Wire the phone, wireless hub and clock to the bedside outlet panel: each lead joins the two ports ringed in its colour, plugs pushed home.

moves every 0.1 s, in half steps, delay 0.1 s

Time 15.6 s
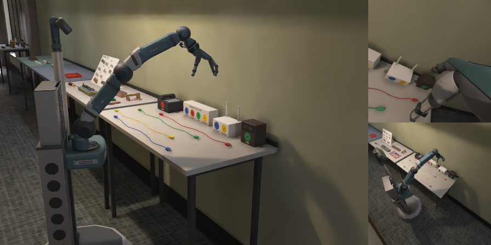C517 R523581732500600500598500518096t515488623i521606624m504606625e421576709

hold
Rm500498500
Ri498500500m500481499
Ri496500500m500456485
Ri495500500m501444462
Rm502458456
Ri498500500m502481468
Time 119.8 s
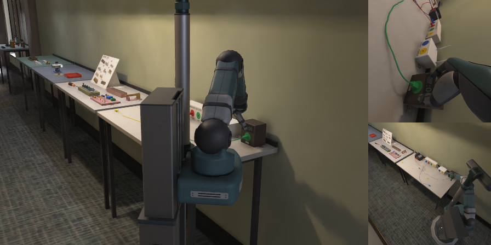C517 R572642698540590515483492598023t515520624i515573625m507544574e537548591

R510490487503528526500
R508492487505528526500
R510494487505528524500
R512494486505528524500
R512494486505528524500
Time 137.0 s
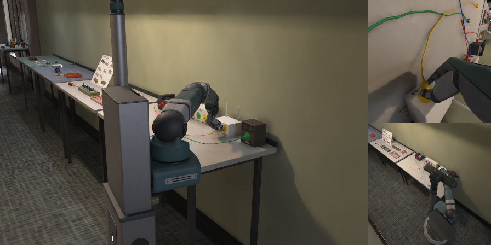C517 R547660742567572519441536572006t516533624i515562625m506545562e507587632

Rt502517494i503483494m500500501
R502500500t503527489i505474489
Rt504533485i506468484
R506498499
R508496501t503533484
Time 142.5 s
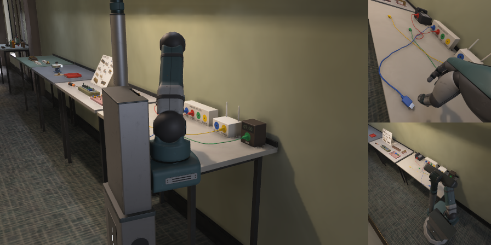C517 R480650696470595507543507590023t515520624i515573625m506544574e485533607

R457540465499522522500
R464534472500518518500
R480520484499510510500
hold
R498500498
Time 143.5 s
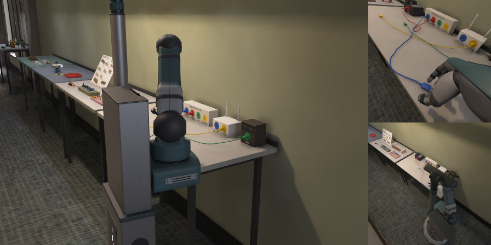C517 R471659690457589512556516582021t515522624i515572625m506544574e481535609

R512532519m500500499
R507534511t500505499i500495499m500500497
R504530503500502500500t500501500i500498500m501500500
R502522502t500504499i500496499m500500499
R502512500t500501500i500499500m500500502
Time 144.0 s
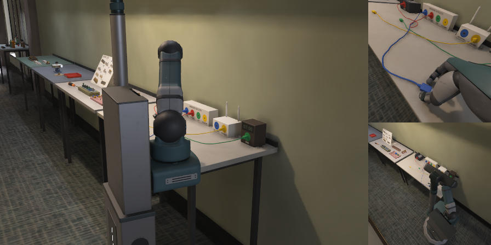C517 R473667694456589514558516580014t515526624i515567625m507543573e482541616

Rt500499500i500502500
hold
Rt499503501i499499501
Rt499503501
Rt500504501i500498501
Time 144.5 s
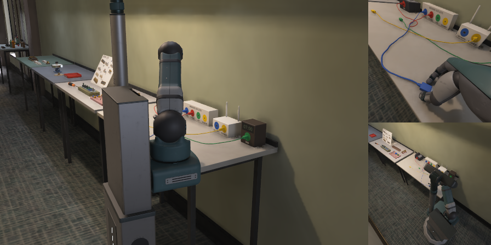C517 R474668694456589514558515580012t515527624i515566625m507543574e482542617

Rt500505500i500495500
Rt500506500i500495500
Rt500506500i500494500
Rt500503499i500498499
Rt501506498i501495498m500500498
R498502500498498498500m500500497
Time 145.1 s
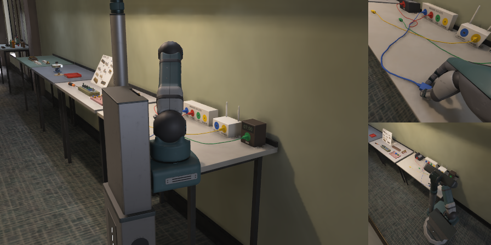C517 R474668694457589514558515580006t515532625i515562626m507543574e482542616

R499500504495488493500t501507498i501493498
R499500510490478485500m500500497
R501498512488472481500t500505499i500495499m500500497
R501498512490470481500m500500497
R499500510492468481500
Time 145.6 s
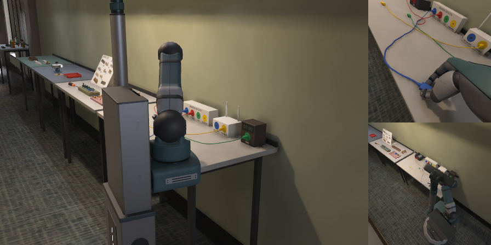C517 R474668695464593503547516587005t515532625i516561625m507544570e482543617

R499500510492468483500
R500500512494470483500
R500500512496468482500
R497500510496468482500
R497500510498468484500
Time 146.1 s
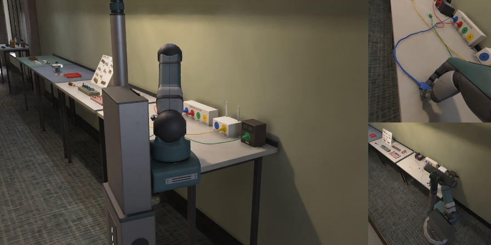C517 R475668697483598488522516596006t515532625i515561625m507544568e482545619

R497500510498468484500
R497500510500468484500
R495502509500466484500
R495502509500468484500
R495502509502468484500t501507498
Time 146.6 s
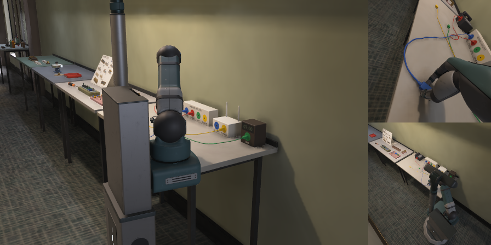C517 R474668700503599485494516599006t515532625i515561625m507544568e480547620

R495502509504466483500i501495499m500500499
R495502507504468483500t501508498
R495502507504468483500t500508498i501494499
R493502505506468483500m500500499
R493502505508468483500
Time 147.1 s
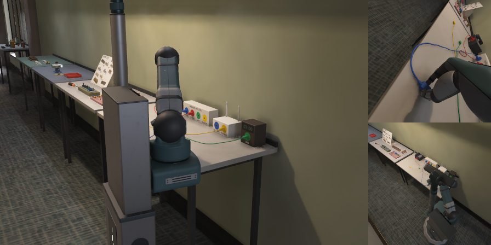C517 R474668702522597491466516593005t515532625i516561626m507544567e479548621

R494504503510470483500
R494504503510470483500
R492504503510470483500
R492504501512470482500
R494506501514472482500
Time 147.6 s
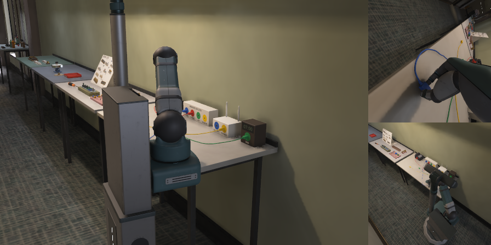C517 R472667704538592509443516580005t514532625i516561626m507544567e477547620

R494506499516472482500
R494506499518472482500
R494508499518474482500
R496508497520476483500
R496508497522478483500
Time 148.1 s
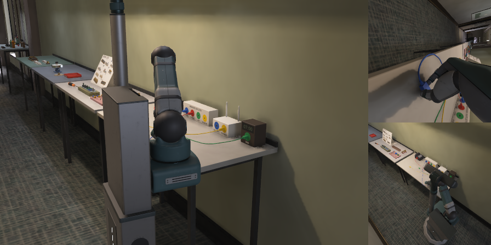C517 R471667706547581534426516565005t514532625i516561626m507544567e475547620

R496508497524478483500
R498510496526480483500t503508498
R498510496526482483500
R498508496526484483500
R497508494524486485500
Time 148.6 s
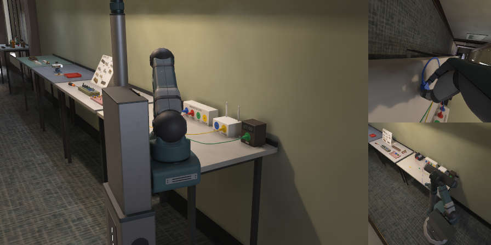C517 R470668706550562560417516553006t514532625i516561626m507544567e473549621

R498508496521490487500
R500506496511494493500
R500504498
hold
hold
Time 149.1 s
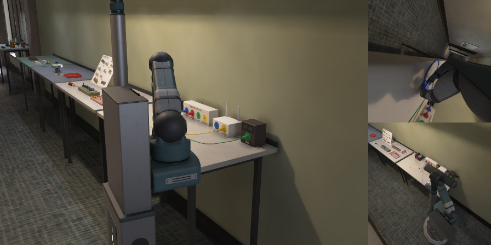C517 R469668706550548572414516549006t515531625i515561626m507544567e473553624

hold
Rt501510498i501493498
R502500500500502502500t502516496i502488496
R506484503t502520494i503483494m500501498
R511462509500504502500t502520493
R520440516498506502500t502513496i502487496m500500497
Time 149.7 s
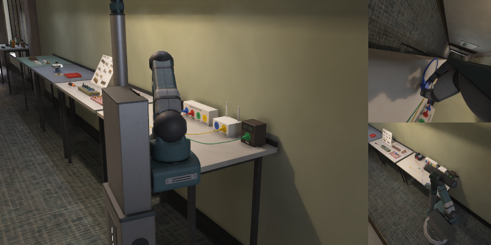C517 R470666707550548572415516549004t515533625i516561626m507544566e473552623

R531426520498508502500t501509497i501492497m500500498
R542422531496510502500i501491497
R551428540494512503500
R563442551495514505500t501509498
R571458556495518507500
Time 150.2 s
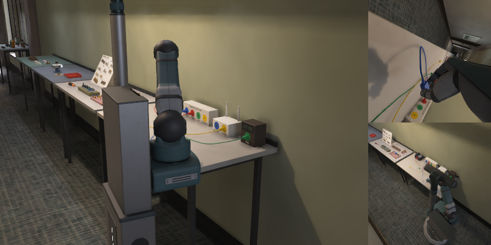C517 R481647715555552565419516556005t515533624i515562626m507545563e478541615

R578478561493518507500t501511497i502489497
R578498563493518507500t501510497i502490497
R578512563493516505500t501511496i502488496
R578522561495516505500t501513496i501487496
R576532557497514504500t502515496i502485495
